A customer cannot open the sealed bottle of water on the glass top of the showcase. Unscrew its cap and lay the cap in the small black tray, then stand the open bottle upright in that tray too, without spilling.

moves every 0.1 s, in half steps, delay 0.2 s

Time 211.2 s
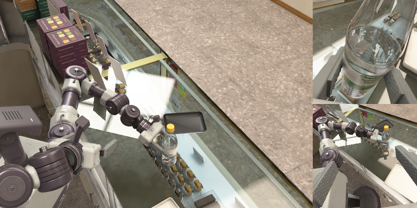C543 R459674399519556581598499478104e422681303 L519783479578538450446499416060e410740547

L495506497
L495506497
L496506498
L496506498
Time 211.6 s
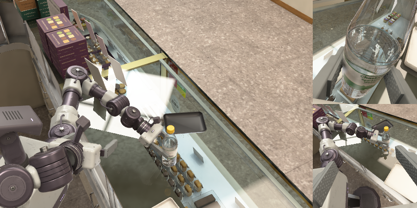C543 R459674399519556581598499478104e422681303 L519785479578538450446499416060e411741547

L496506498
L496506498
L496506498
L496504498
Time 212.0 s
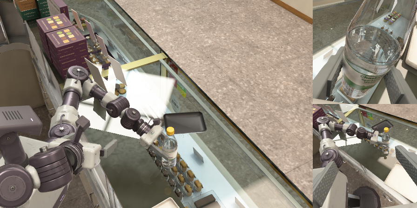C543 R459674399519556581598499478104e422681303 L519787479578538450446499416060e411741547

L496504500
L496504500
L496496498
hold
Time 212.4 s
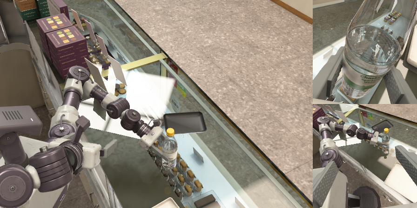C543 R459674399519556581598499478104e422681303 L519788479578537450446499416060e412741547

hold
hold
hold
hold
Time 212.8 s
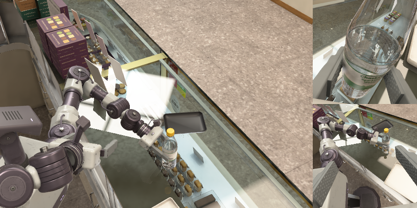C543 R459674399519556581598499478104e422681304 L519788479577538450446499416060e412741547

L496498498501500498524
hold
L496498500
hold
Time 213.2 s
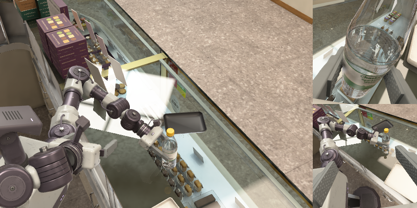C543 R459674399519556581598499478104e422681303 L519788479578538450446500416064e412741547

hold
L496500498
R500508504 L490496502
R509528518 L475488510
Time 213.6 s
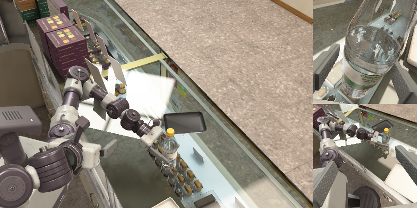C543 R459674399519556581598499478104e422681303 L519788479578538450446500416084e412741547

R518552531 L458478522
R528572543502500501500 L445472535
R533580550 L436468539
R533582550504500502500 L434468539e412480479
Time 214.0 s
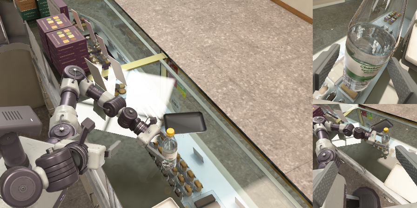C543 R462682404519556581598499478104e430686304 L513785482578538450446500416084e400738546

R533582550504502502500 L444470532508504502500e432474480
R536584549 L462478526522512504500e470460488
R538586550502502501500 L484484519534518508500e508448497
R539588551504504502500 L501482516542522510500e535440502
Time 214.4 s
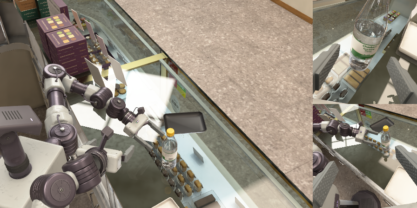C543 R470700416519554582597500478104e442695307 L500779491577541450444503417084e386732542

R539586548504506500500 L511478510546526512500e554440504
R536588549505506498500 L516470504548530511500
R533586550505506498500 L519464498547532510500
R531584546505506498500 L519460494544532511500
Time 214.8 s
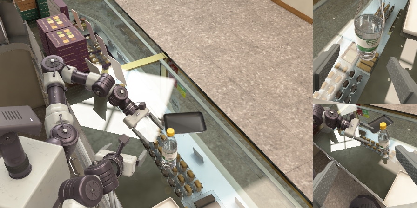C543 R479719427521553582597502475104e453706313 L501775494564561454430523433084e396719542

R530582544505506498500 L520456492541532512500
R530578544505508498500 L519454489538534512500
R530574542506508496500 L519452485537534512500
R530572542506508496500 L518450482534532512500
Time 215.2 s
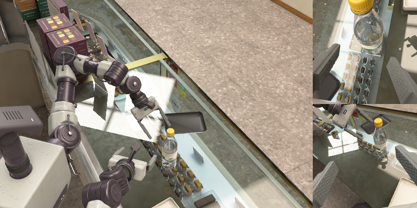C543 R487738438524549583596502471104e462719320 L506767494547580463414533461084e415708540

R530574544506508496500 L517446479533534514500e579404439
R531580546506510496500 L515440474535538515500e578392416
R533586550506510496500 L516438468534540517500e575390394
R535584551507510495500 L515440465532540521500e574404383
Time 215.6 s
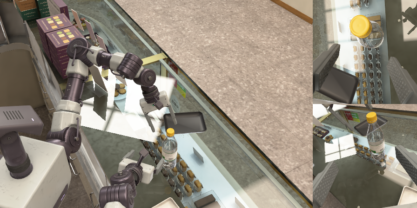C543 R494754449530545584594501466104e468734329 L510757491530592476405529493084e431687527

R535578551507510495500 L512446468527538522500e573426384
R529566546504510496500 L505458471522534520500e561446394
R523548538504508496500 L501474480518528518500e550464413
R518532531504506496500 L495490488513522513500e546486443
